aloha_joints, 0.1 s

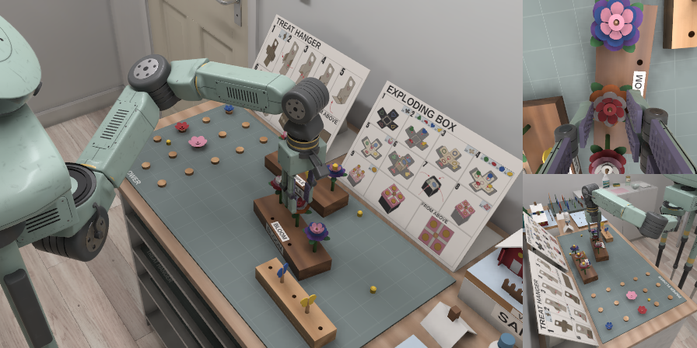R joints -38 109 75 103 68 99 28, 666 -141 126, 0 0 -100, -99 13 0, 33. Torso joints 613. Base. Camera 78 -826 955, 44 62 -65, 82 -57 1
[-0.658, 1.911, 1.309, 1.799, 1.181, 1.734, 0.486, 0.28, 0.613, 0.000, 0.000, 0.000]

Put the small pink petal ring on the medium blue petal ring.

[-0.658, 1.899, 1.306, 1.802, 1.187, 1.736, 0.534, 0.27, 0.613, 0.000, 0.000, 0.001]
